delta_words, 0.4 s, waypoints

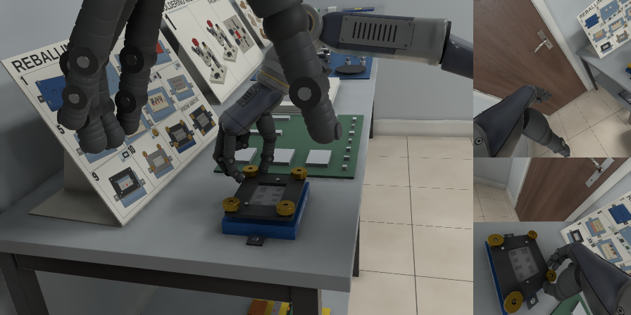R -10 341 704, 0 100 0, -94 0 -33, 30, tips 14 25 124, 24 69 125, 6 69 125, -10 40 66, -21 39 59. L -20 88 247, 0 100 0, 96 0 -29, 96, tips 15 12 123, 21 -106 124, 4 -106 125, -13 -107 122, -28 -104 102. Base. Camera 390, -4 41 91, 100 9 0

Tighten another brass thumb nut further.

R away 1 tipaway 0 close 7t501504500i501500501m500493500l499500500 L right 0
